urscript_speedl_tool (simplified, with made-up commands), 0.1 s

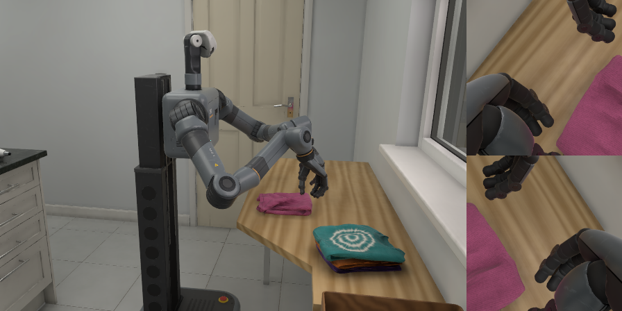R 281 510 1389, -22 97 -7, 94 23 27, 30, tips 17 23 123, 26 70 125, 6 71 125, -15 70 121. L 308 515 1553, -26 96 12, -84 -28 46, 30, tips 17 -23 123, 26 -70 125, 6 -70 125, -15 -70 121. Base. Camera 614, 0 26 97, 100 0 0

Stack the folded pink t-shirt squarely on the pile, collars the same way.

right: speedl(in_tool([-0.048, -0.004, 0.013, 0.05, -0.01, -0.28]), a=5)
right: rq_move(175)
right: set_thumb([0.000, 0.000, 0.000])
right: set_index([0.000, 0.000, 0.000])
right: set_middle([0.000, 0.000, 0.000])
right: set_ring([0.000, 0.000, 0.000])
left: speedl(in_tool([0.001, -0.047, 0.018, -0.12, 0.10, -0.31]), a=5)
left: rq_move(175)
left: set_thumb([0.000, 0.000, 0.000])
left: set_index([0.000, 0.000, 0.000])
left: set_middle([0.000, 0.000, 0.000])
left: set_ring([0.000, 0.000, 0.000])
set_base([0.000, 0.000, 0.00])
